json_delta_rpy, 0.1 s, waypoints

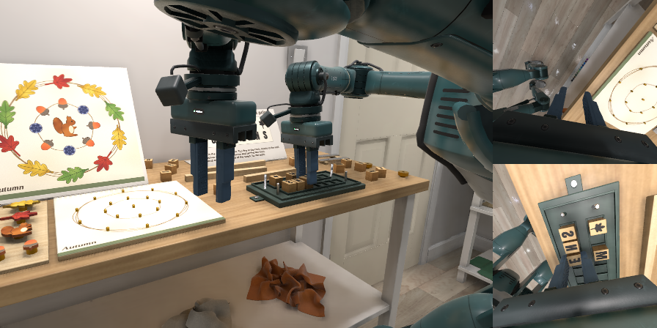R 366 -59 39, -8 -2 -100, 87 -49 -6, 23. L 404 243 92, 1 1 -100, 99 -15 1, 32. Base. Camera 166 587 234, 46 -85 -25, -88 -48 2

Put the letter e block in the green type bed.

{"right": {"position": {"x": 3.6, "y": 1.3, "z": -2.2}, "grip": 0.00}, "left": {"position": {"x": 0.0, "y": -0.5, "z": -0.3}, "rotation": {"roll": -0.2, "pitch": 0.0, "yaw": -0.4}}, "base": {"forward": -0.7, "left": 0.0, "turn_left": 0.0}}
